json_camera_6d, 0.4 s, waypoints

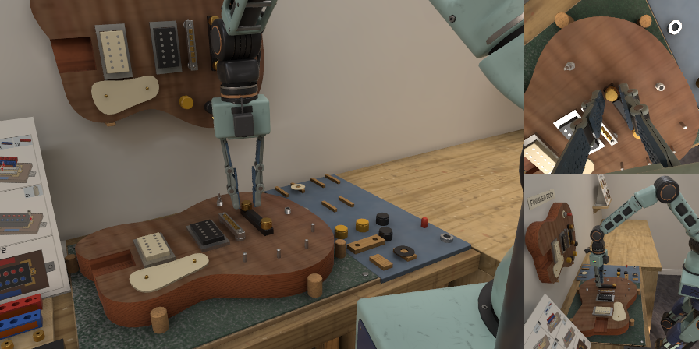R -30 39 787, 5 93 36, 99 -10 12, 26. Base. Camera 412, -5 -93 -36
{"arm": {"position": [-0.030, 0.039, 0.787], "rotation": [-0.149, -0.354, 0.923, 0.988, -0.097, 0.122], "gripper": 0.026}, "base": [0.000, 0.000, 0.000]}

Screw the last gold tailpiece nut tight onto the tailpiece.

{"arm": {"position": [-0.031, 0.039, 0.786], "rotation": [-0.829, -0.164, 0.535, 0.557, -0.327, 0.764], "gripper": 0.026}, "base": [0.000, 0.000, 0.000]}
